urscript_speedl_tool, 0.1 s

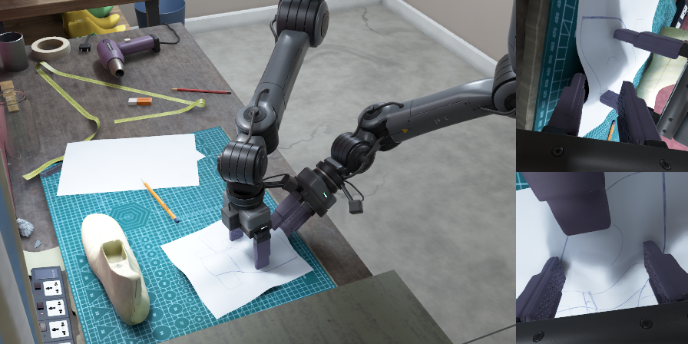R -9 852 891, 4 100 3, 55 0 -84, 82. L 50 832 930, -70 54 -46, -45 -84 -30, 36. Base. Camera 1640, 1 60 80, 100 -1 0

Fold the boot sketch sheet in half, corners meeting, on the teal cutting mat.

speedl(in_tool([0.000, 0.000, 0.000, 0.00, 0.00, 0.00]), a=5) # right
rq_move(32) # right
speedl(in_tool([-0.004, -0.001, -0.003, 0.00, 0.00, 0.00]), a=5) # left
rq_move(255) # left
set_base([0.000, 0.000, 0.00])
